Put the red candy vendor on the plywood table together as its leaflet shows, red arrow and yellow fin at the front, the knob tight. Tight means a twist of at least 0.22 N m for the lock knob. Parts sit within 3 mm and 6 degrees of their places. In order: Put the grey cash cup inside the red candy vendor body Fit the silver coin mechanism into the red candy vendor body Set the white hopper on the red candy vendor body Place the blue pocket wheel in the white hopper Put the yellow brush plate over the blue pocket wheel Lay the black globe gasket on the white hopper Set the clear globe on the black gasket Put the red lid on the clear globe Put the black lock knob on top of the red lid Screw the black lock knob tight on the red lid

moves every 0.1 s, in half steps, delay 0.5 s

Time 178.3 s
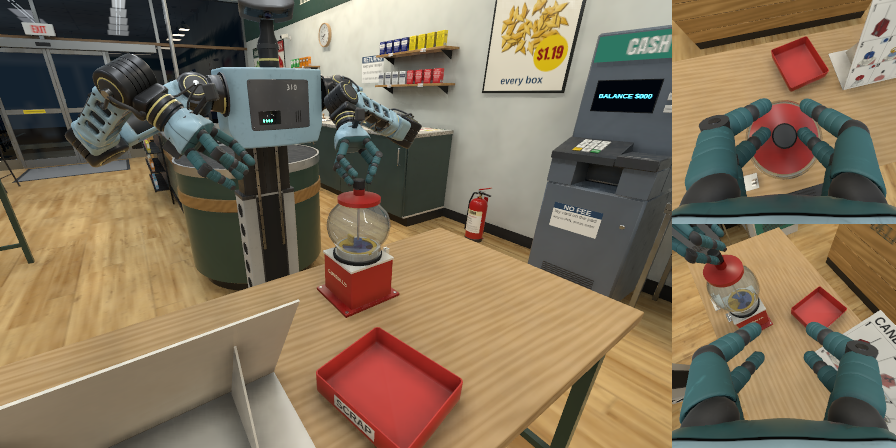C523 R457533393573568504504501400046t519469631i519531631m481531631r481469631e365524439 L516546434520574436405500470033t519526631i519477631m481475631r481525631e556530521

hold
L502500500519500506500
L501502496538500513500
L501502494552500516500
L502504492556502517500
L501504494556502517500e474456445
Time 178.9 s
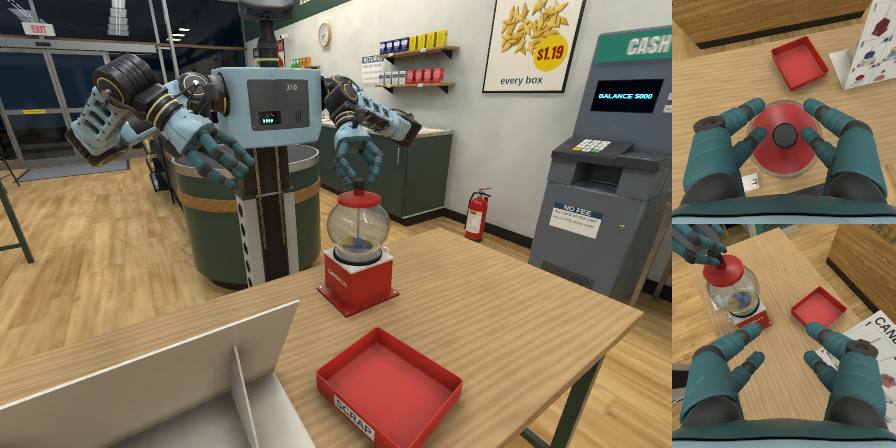C523 R457533393573568504504501400046t519469631i519531631m481531631r481469631e365524439 L516546435520574436405500470039t519528631i519472631m481472631r481528631e556530521

L501504494553500518500e477442448
L503504497553500518500e475436449
L505504497551492518500e472432453
L508502502534456514500e488432473
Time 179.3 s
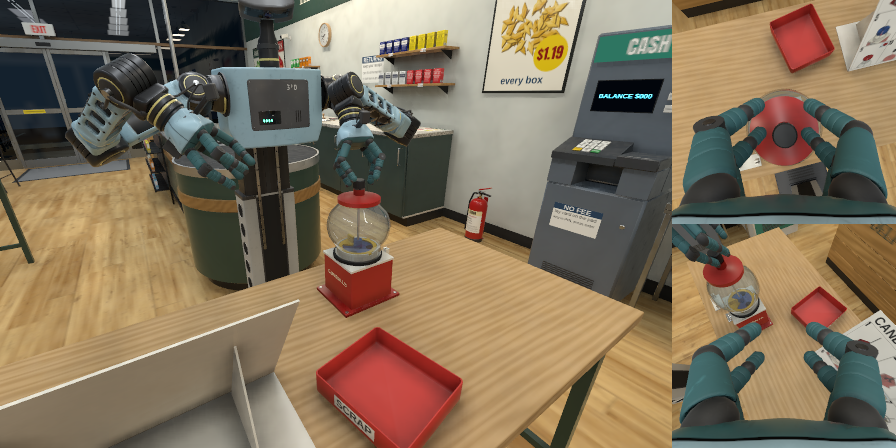C523 R457533393573568504504501400046t519469631i519531631m481531631r481469631e365524439 L517547434514588455405500470039t519528631i519472631m481472631r481528631e554527515

L515498507515414507500e505450495
L517496514502386502500e516474510
L516498518498376502500e516492512
L512498521498376500500e517494516
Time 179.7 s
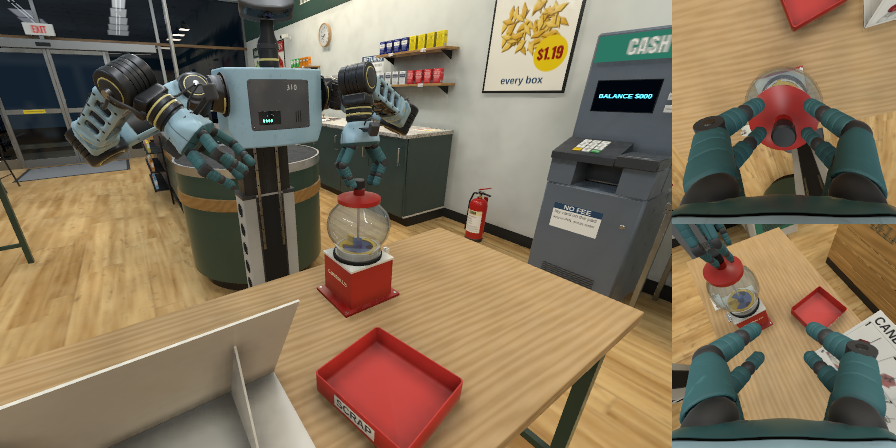C523 R457533394573568504504501400046t519469631i519531631m481531631r481469631e365524439 L517548433503599489404500470040t519528631i519472631m481472631r481528631e549518506

L507500522500376500500e514492511
L503500521500376500500e512498511
L499500522500374502500e510506510
L497498522500374502500e508508510
